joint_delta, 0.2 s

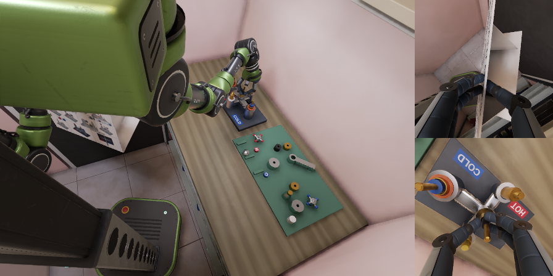R joints 26 40 60 -33 -93 -103, 615 -531 966, 2 11 -99, 29 95 11, 5, tips 0 -13 145, 12 8 144, -12 11 144. L joints -8 -4 142 -5 -103 160, 405 224 1072, -4 28 -96, 94 -32 -13, 0, tips 0 7 144, 12 -6 146, -12 -7 146. Torso joints 702. Base. Camera -175 -321 1671, 56 -4 -82, 5 -100 8

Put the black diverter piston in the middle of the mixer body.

R500500492499505504518t500493500i500512503m500512503 L499503501499497500500t500475485i500524486m500522488 B500500500
